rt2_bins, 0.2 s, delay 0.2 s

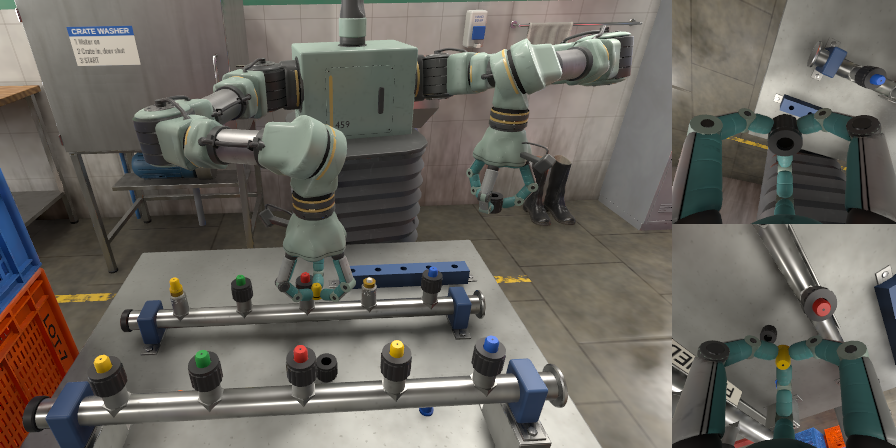R 558 -186 125, 0 0 -100, -29 96 0, 14, tips 0 -16 133, 13 7 133, -13 8 133. L 462 158 194, 0 0 -100, 67 -74 0, 29, tips 0 23 131, 19 -10 131, -20 -10 131. Base. Camera 1083 -261 549, -86 17 -49, 21 98 -1

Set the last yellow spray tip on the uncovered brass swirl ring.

0 119 147 127 128 128 128 255 128 128 128 128 128 128 128 128 128 128 128 128 128 128 128 230 128 128 128 128 128 128 128 128 128 128 128 128
